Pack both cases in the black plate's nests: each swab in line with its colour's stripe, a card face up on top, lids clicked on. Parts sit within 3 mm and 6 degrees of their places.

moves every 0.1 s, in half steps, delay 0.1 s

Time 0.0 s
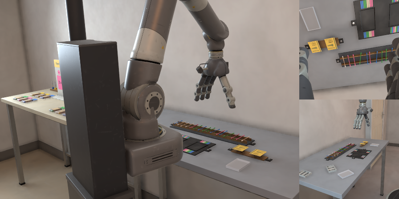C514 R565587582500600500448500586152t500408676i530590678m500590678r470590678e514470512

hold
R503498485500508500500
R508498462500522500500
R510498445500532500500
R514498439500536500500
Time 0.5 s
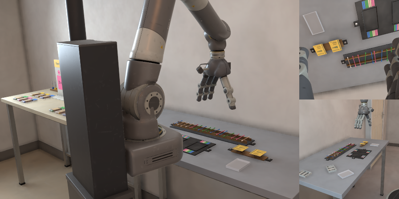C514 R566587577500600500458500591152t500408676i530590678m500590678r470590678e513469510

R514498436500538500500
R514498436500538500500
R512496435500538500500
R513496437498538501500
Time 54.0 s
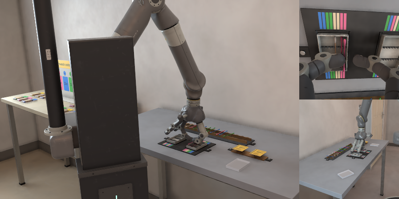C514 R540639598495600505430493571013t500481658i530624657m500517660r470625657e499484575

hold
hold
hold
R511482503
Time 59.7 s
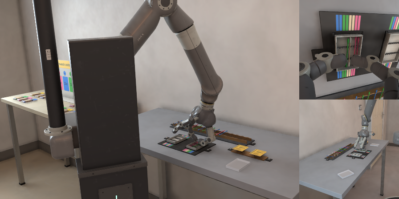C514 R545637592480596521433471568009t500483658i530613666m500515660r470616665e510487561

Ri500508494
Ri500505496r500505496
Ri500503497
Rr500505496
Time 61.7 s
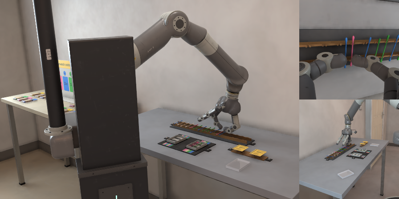C514 R580636622481596518432474568007t500484658i530620661m500514660r470625656e522508579

Ri500503497
R498500501499500498500t500504500m500496500
R495502503488500490500t500505500m500495500
R491506505479500481500m500495500
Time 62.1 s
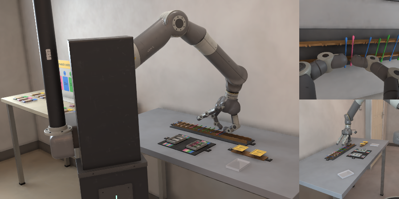C514 R580636622483597517431476569004t500485658i530624657m500512660r470625656e522507579

R489510505482500482500t500504500m500495500
R495512503488500486500t500499500m500499500
R501514497t500501499i500497502m500496498r500497503
R499514498i500495504m500497498r500495505
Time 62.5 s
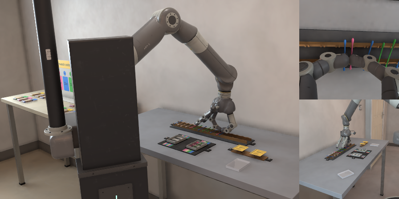C514 R579638622494600506429492570000t500488658i530625657m500509661r470625656e515505587

R500510500t500498500i500497503m500501499r500496503
Rt500490501i500501499m500510500r500499500
Rt500486501i500503497m500515501r500504496
Rt500485502m500514501r500505496
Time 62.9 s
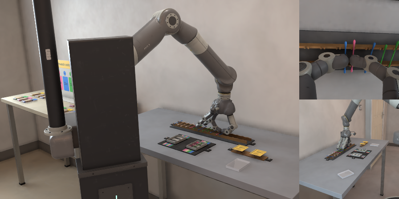C514 R579640622495600506429492570005t500485656i530622659m500513659r470618663e515506588

Rt500487502m500510500
R498500501t500494501m500504500r500505496
Rt500499500i500501500
hold
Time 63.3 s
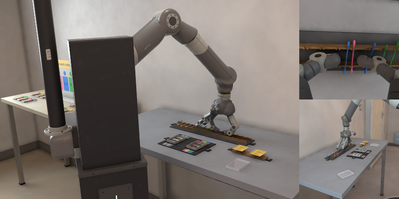C514 R579640622495600506429492570029t500472658i530624657m500525660r470623659e515506588

Rr500502498
hold
R500500500r500503497
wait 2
R500486500
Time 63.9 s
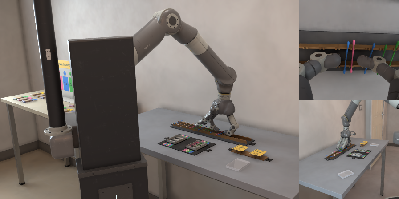C514 R579640622495600506429492570028t500473658i530625657m500525660r470622659e515506588

R500474500t500504500m500496500r500502498
R502478499504500503500t500507500m500492500
R503494496506500508500t500502500i500499501m500497499r500501499
R505500497507500510500t500501500i500499500m500498500r500503497
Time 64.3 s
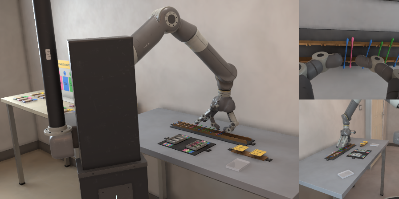C514 R579636622493599507429490570019t500477658i530625657m500520660r470622660e514504586

R504500498509500509500t500502500m500495500
R504498498509500509500t500503500i500501499m500496500
R503498496509500509500t500504500m500495500
R504498495509500509500t500504500
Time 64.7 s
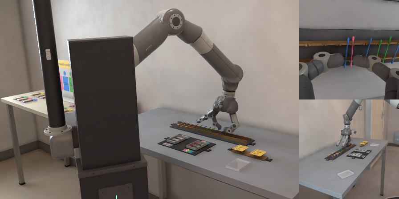C514 R580636622486598514430481569014t500479658i530621661m500516660r470621660e519506582

R504498498508500507500t500504500
R502498499505500504500t500500499i500502498m500498499r500503497
Rt500502498i500499501m500495498r500501499
Rt500500499i500502498m500499500r500504497
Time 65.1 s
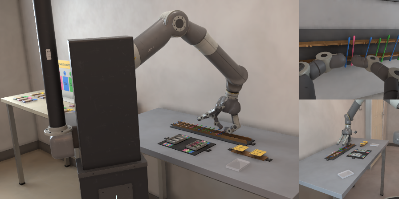C514 R581636621482597518431474568008t500482658i530622659m500514659r470621661e522507578

Rt500502499i500501499m500498499r500503498
Rt500502501i500504497m500503501r500504496
Ri500504496r500502498
R495502503495500494500t500504501i500503497m500497501
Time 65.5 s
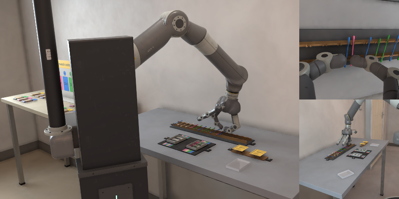C514 R580636622482597518431474568006t500483657i530623659m500513659r470622659e522508578

R488504508485500483500t500505501m500496501
R486506512481500481500t500505500m500496500
R488510511486500485500t500505500m500496500
R496516502491500491500t500500499m500498499
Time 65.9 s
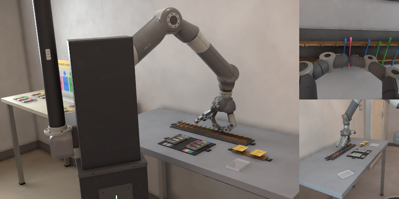C514 R578637623492599508429488570000t500488658i530625657m500510660r470622660e516505584

R500516500t500502498i500496504m500495497r500501499
R500512500t500500499i500496503m500497498r500502498
Rt500494500i500498501m500505500r500503497
Rt500486503i500502498m500513501r500505496
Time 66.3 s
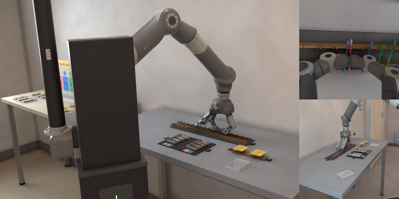C514 R578640623495600506429492570000t500489657i530621661m500508659r470621661e515506588

Rt500485502i500503497m500515501
Rt500486502i500506494m500512501
Rt500488502i500503497m500506500r500501499
R498504501t500493501i500506495
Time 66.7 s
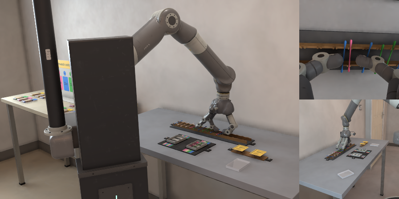C514 R578640623495600506429492570025t500475658i530619662m500523660r470625657e515505588

Rt500499500
Rt500502500i500505496
Ri500503497
hold
